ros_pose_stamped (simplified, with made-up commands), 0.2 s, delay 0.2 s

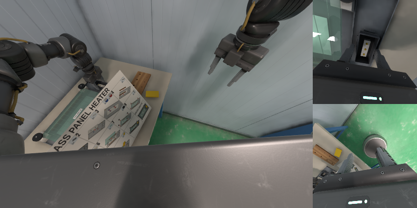R 376 -257 1173, 0 0 -100, -78 -63 0, 70. L 624 359 883, 0 -1 -100, 93 -37 1, 60. Base. Camera 116 -4 1453, 49 -3 -87, -6 -100 0
right_pose: {position: {x: 0.3757, y: -0.2571, z: 1.1725}, orientation: {x: 0.902, y: -0.431, z: 0.000, w: 0.000}}
right_gripper: {position: 0.0698}
left_pose: {position: {x: 0.6238, y: 0.3594, z: 0.8828}, orientation: {x: 0.828, y: 0.560, z: -0.002, w: 0.005}}
left_gripper: {position: 0.0598}
base: {forward: 0.0000, left: 0.0000, turn_left: 0.000}

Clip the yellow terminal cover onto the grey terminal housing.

right_pose: {position: {x: 0.3761, y: -0.2569, z: 1.1722}, orientation: {x: 0.902, y: -0.431, z: 0.000, w: 0.001}}
left_pose: {position: {x: 0.6243, y: 0.3588, z: 0.8963}, orientation: {x: 0.829, y: 0.560, z: -0.004, w: 0.005}}
